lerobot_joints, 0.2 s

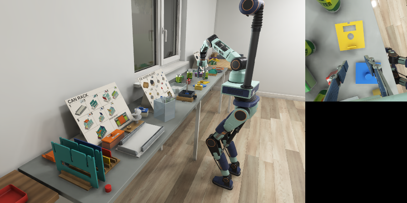R joints 19 59 -35 67 33 65 32, 530 -376 90, -1 1 -100, -100 -6 1, 58. Torso joints 361. Base. Camera -418 1672 620, 59 -72 -35, -78 -63 -2
{"j1.pos": 19.1, "j2.pos": 58.5, "j3.pos": -34.5, "j4.pos": 66.9, "j5.pos": 32.6, "j6.pos": 64.5, "j7.pos": 32.1, "grip.pos": 42, "t1.pos": 360.8, "forward.pos": 0.0, "left.pos": 0.0, "turn_left.pos": 0.0}

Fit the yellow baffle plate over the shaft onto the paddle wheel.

{"j1.pos": 24.1, "j2.pos": 64.9, "j3.pos": -34.8, "j4.pos": 55.5, "j5.pos": 33.8, "j6.pos": 68.4, "j7.pos": 37.6, "grip.pos": 42, "t1.pos": 360.8, "forward.pos": 0.0, "left.pos": 0.2, "turn_left.pos": 0.0}
